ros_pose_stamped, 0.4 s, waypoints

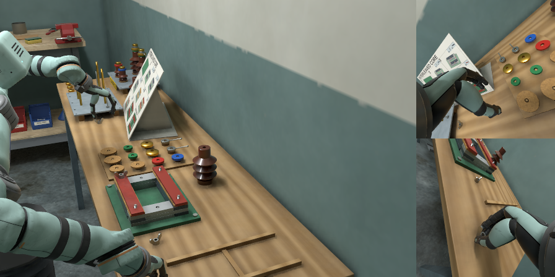R 405 -409 814, 0 0 -100, 81 59 0, 10, tips 13 24 105, 18 47 106, 3 48 106. L 453 364 951, 0 0 -100, -97 -25 0, 53, tips 13 -7 104, 17 -72 105, 3 -72 105. Base. Camera 250 -1147 1493, 34 85 -40, 93 -37 -2
right_pose: {position: {x: 0.4049, y: -0.4088, z: 0.8138}, orientation: {x: 0.454, y: 0.891, z: 0.001, w: 0.000}}
right_gripper: {position: 0.0103}
right_thumb: {thumb_x: 0.0132, thumb_y: 0.0244, thumb_z: 0.1046}
right_index: {index_x: 0.0179, index_y: 0.0466, index_z: 0.1057}
right_middle: {middle_x: 0.0028, middle_y: 0.0481, middle_z: 0.1060}
left_pose: {position: {x: 0.4531, y: 0.3640, z: 0.9510}, orientation: {x: -0.790, y: 0.613, z: -0.001, w: 0.001}}
left_gripper: {position: 0.0525}
left_thumb: {thumb_x: 0.0128, thumb_y: -0.0067, thumb_z: 0.1045}
left_index: {index_x: 0.0173, index_y: -0.0720, index_z: 0.1053}
left_middle: {middle_x: 0.0031, middle_y: -0.0717, middle_z: 0.1053}
base: {forward: 0.0000, left: 0.0000, turn_left: 0.000}

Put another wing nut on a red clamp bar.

right_pose: {position: {x: 0.4168, y: -0.3882, z: 0.8705}, orientation: {x: 0.454, y: 0.891, z: 0.001, w: 0.000}}
right_gripper: {position: 0.0000}
right_thumb: {thumb_x: 0.0131, thumb_y: 0.0311, thumb_z: 0.1027}
right_index: {index_x: 0.0181, index_y: 0.0446, index_z: 0.1056}
right_middle: {middle_x: 0.0032, middle_y: 0.0435, middle_z: 0.1040}
left_pose: {position: {x: 0.4529, y: 0.3637, z: 0.9513}, orientation: {x: -0.790, y: 0.613, z: -0.001, w: 0.001}}
left_gripper: {position: 0.0530}
left_thumb: {thumb_x: 0.0129, thumb_y: -0.0065, thumb_z: 0.1045}
left_index: {index_x: 0.0173, index_y: -0.0722, index_z: 0.1053}
left_middle: {middle_x: 0.0031, middle_y: -0.0719, middle_z: 0.1054}
base: {forward: 0.0001, left: -0.0002, turn_left: -0.001}
